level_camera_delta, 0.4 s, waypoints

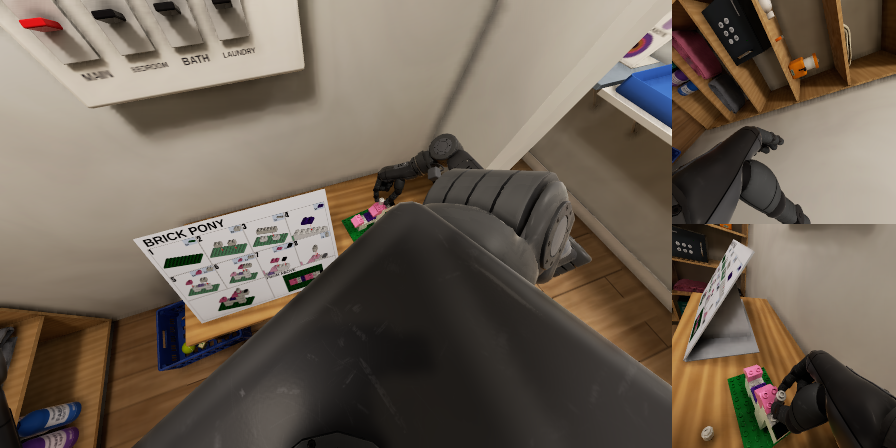R 146 590 400, -20 93 -32, -93 -7 37, 7, tips 16 31 124, 16 60 126, 7 45 63, -10 43 56, -22 41 51. L -633 308 78, -52 -14 84, 81 -40 44, 96, tips 15 12 123, 21 -106 124, 4 -106 125, -13 -107 122, -28 -104 102. Base. Head -44 62. Camera 1436, 0 88 47, 100 0 0

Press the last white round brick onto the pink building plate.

R500486499500500500510t499493500i499509499m500498505r500497505l500498505 L500500500500500500500 B500500500 E501500
